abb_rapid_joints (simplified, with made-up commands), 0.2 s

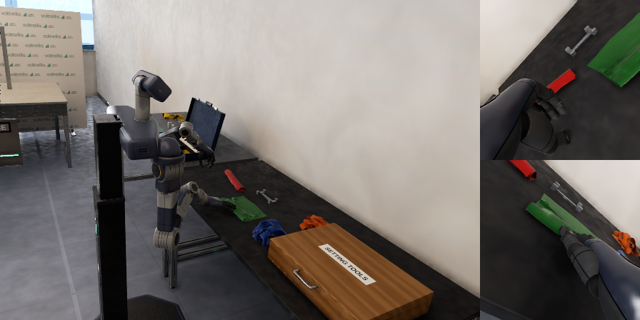R joints -107 -3 54 105 -36 -71 53, 401 15 831, 23 2 -97, 97 5 23, 29, tips 56 104 74, 26 141 100, 4 153 102, -17 145 98, -39 121 88. L joints 76 59 -73 122 54 -86 23, 433 265 1003, 0 0 -100, -99 15 0, 24, tips 15 -27 124, 21 -66 125, 4 -66 125, -13 -67 122, -27 -69 109. Torso joints 598. Base. Camera -312 -1577 1799, 43 83 -35, 90 -43 8
T_ROB_R: MoveAbsJ [-107.1,-3.0,54.4,105.0,-36.2,-70.6,52.7], v10, fine, tool0;
T_ROB_R: g_MoveTo 28.6;
T_ROB_R: Set_thumb [55.6,103.6,74.4];
T_ROB_R: Set_index [26.5,141.2,99.9];
T_ROB_R: Set_middle [3.9,153.2,101.7];
T_ROB_R: Set_ring [-17.4,145.1,97.5];
T_ROB_R: Set_little [-39.4,120.6,88.2];
T_ROB_L: MoveAbsJ [76.2,58.9,-72.7,121.9,53.9,-85.5,23.1], v10, fine, tool0;
T_ROB_L: g_MoveTo 24.1;
T_ROB_L: Set_thumb [14.9,-27.2,124.5];
T_ROB_L: Set_index [20.9,-66.5,125.2];
T_ROB_L: Set_middle [3.7,-66.3,125.4];
T_ROB_L: Set_ring [-12.6,-66.9,121.7];
T_ROB_L: Set_little [-27.4,-68.6,109.2];
Set_torso [597.7];
Set_base [0.0,0.0,0.0];

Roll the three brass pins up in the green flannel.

T_ROB_R: MoveAbsJ [-107.0,-3.0,54.5,104.6,-36.1,-70.3,52.9], v20, fine, tool0;
T_ROB_R: g_MoveTo 29.1;
T_ROB_R: Set_thumb [55.8,103.6,74.9];
T_ROB_R: Set_index [26.6,143.7,96.5];
T_ROB_R: Set_middle [3.9,153.3,101.7];
T_ROB_R: Set_ring [-17.3,145.2,97.4];
T_ROB_R: Set_little [-39.8,122.8,85.2];
T_ROB_L: MoveAbsJ [76.1,59.0,-72.7,121.8,53.9,-85.5,23.1], v10, fine, tool0;
T_ROB_L: g_MoveTo 24.9;
T_ROB_L: Set_thumb [14.6,-26.9,124.7];
T_ROB_L: Set_middle [3.7,-66.2,125.3];
T_ROB_L: Set_ring [-12.6,-66.4,121.6];
T_ROB_L: Set_little [-27.3,-68.7,109.2];
Set_base [0.0,0.1,0.0];
